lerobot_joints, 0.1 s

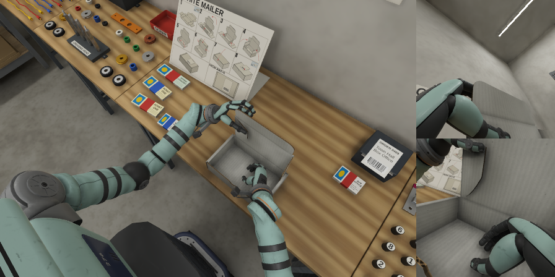R joints 34 24 -42 98 42 -56 73, 493 14 868, 0 57 -82, 99 14 9, 23, tips 13 21 104, 18 57 105, 3 57 105. L joints 36 6 10 68 147 -80 -49, 556 81 1057, 15 -99 -4, -32 -1 -95, 59, tips 16 -1 105, 17 -72 106, 3 -75 105. Torso joints 283. Base. Camera 238 -137 1678, 29 38 -88, 69 -72 -8
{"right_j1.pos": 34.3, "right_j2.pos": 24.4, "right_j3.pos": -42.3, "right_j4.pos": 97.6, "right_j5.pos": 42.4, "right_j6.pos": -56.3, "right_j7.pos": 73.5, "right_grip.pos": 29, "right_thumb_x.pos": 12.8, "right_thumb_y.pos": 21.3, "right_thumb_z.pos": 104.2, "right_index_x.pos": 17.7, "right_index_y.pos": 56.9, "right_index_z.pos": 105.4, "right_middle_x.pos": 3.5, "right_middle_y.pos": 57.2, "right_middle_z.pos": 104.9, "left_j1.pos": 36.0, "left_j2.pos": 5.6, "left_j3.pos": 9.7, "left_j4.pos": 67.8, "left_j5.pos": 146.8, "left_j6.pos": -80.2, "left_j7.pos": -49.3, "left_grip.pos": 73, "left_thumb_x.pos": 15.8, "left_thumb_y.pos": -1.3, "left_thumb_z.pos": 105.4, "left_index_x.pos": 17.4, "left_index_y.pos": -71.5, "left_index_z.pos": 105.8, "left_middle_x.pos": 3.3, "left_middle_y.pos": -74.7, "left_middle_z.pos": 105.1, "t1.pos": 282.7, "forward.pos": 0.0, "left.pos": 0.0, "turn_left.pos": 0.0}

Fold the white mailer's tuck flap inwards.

{"right_j1.pos": 34.4, "right_j2.pos": 24.1, "right_j3.pos": -42.8, "right_j4.pos": 95.7, "right_j5.pos": 42.9, "right_j6.pos": -55.5, "right_j7.pos": 72.8, "right_grip.pos": 40, "right_thumb_x.pos": 12.9, "right_thumb_y.pos": 21.1, "right_thumb_z.pos": 104.2, "right_index_x.pos": 17.6, "right_index_y.pos": 57.0, "right_index_z.pos": 105.5, "right_middle_x.pos": -0.1, "right_middle_y.pos": 73.6, "right_middle_z.pos": 109.8, "left_j1.pos": 37.0, "left_j2.pos": 5.3, "left_j3.pos": 10.4, "left_j4.pos": 66.2, "left_j5.pos": 148.3, "left_j6.pos": -82.7, "left_j7.pos": -51.3, "left_grip.pos": 54, "left_thumb_x.pos": 13.2, "left_thumb_y.pos": -7.4, "left_thumb_z.pos": 105.4, "left_index_x.pos": 17.4, "left_index_y.pos": -73.7, "left_index_z.pos": 105.8, "left_middle_x.pos": 3.3, "left_middle_y.pos": -75.7, "left_middle_z.pos": 105.1, "t1.pos": 282.2, "forward.pos": 0.1, "left.pos": 0.0, "turn_left.pos": 0.0}
